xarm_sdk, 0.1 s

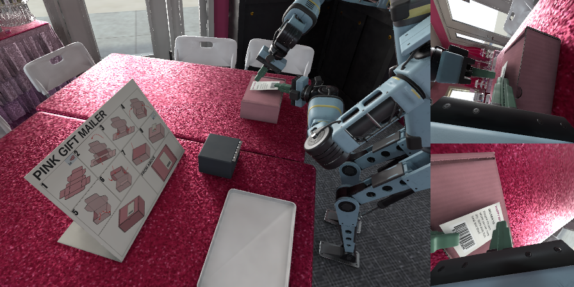R 565 -6 115, 47 5 -88, 87 12 47, 0. L 477 -3 96, 94 -30 -14, -14 1 -99, 0. Base. Camera 299 1027 669, 31 -69 -66, -91 -41 -1
right.set_servo_cartesian([565.0, -6.4, 114.9, 151.9, 0.4, 97.3])
right.set_gripper_position(0)
left.set_servo_cartesian([477.4, -3.1, 95.9, -98.0, -2.1, -107.1])
left.set_gripper_position(1)
base.move(0.0, 0.0, 0.0)

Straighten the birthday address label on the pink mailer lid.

right.set_servo_cartesian([563.6, -3.2, 111.6, 151.7, 0.3, 97.3])
right.set_gripper_position(2)
left.set_servo_cartesian([476.5, -3.5, 95.0, -98.4, -2.4, -107.1])
left.set_gripper_position(0)
base.move(-0.1, 0.0, 0.0)
